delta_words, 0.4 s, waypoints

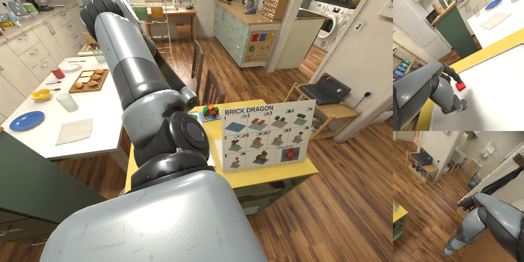R 547 192 75, 0 100 0, 95 0 33, 96, tips 17 -13 122, 29 106 123, 6 107 125, -18 107 121. L -138 565 470, -1 100 1, 89 0 45, 26, tips 17 -17 123, 26 -75 125, 6 -44 74, -13 -40 67. Base. Head 71 49. Camera 1512, 0 75 66, 100 0 0

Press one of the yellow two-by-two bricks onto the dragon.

R right 0t500500500i500500500m500500500r500500500 L left 18 down 17 near 90 tipnear 1 ccw 27t500500500i500500500m500500499r500500499 B500500500
